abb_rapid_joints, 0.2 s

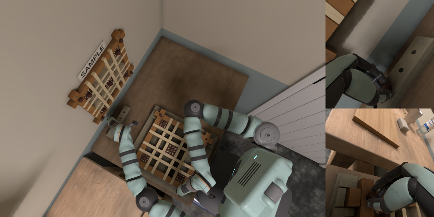R joints 105 18 -76 127 88 -96 107, 276 122 59, -5 -9 -99, 56 82 -10, 11, tips 12 25 105, 18 50 106, 4 47 105. L joints 94 22 -64 48 74 -68 57, 729 10 37, 4 -1 -100, -98 21 -4, 11, tips 12 -26 105, 18 -50 106, 3 -49 105. Torso joints 169. Base. Camera 410 89 1091, 13 -25 -96, -88 -48 0
T_ROB_R: MoveAbsJ [104.6,18.1,-75.8,126.9,87.9,-96.1,107.1], vmax, fine, tool0;
T_ROB_R: g_MoveTo 10.6;
T_ROB_R: Set_thumb [12.5,25.0,105.2];
T_ROB_R: Set_index [18.3,49.8,105.8];
T_ROB_R: Set_middle [3.5,46.6,105.2];
T_ROB_L: MoveAbsJ [93.8,21.7,-64.1,48.0,73.8,-68.2,57.5], vmax, fine, tool0;
T_ROB_L: g_MoveTo 11.2;
T_ROB_L: Set_thumb [12.3,-25.7,104.5];
T_ROB_L: Set_index [17.9,-49.7,105.6];
T_ROB_L: Set_middle [3.3,-49.3,105.2];
Set_torso [169.1];
Set_base [0.0,0.0,0.0];

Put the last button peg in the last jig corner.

T_ROB_R: MoveAbsJ [105.4,18.1,-75.4,127.0,88.8,-96.2,107.4], vmax, fine, tool0;
T_ROB_R: g_MoveTo 14.7;
T_ROB_R: Set_thumb [12.5,23.7,105.1];
T_ROB_R: Set_index [18.3,52.4,105.9];
T_ROB_R: Set_middle [3.5,49.7,105.2];
T_ROB_L: MoveAbsJ [93.8,21.8,-64.1,48.1,73.7,-68.2,57.5], vmax, fine, tool0;
T_ROB_L: g_MoveTo 10.4;
T_ROB_L: Set_thumb [12.5,-24.7,104.3];
T_ROB_L: Set_index [17.8,-49.8,105.6];
T_ROB_L: Set_middle [3.3,-44.3,105.2];
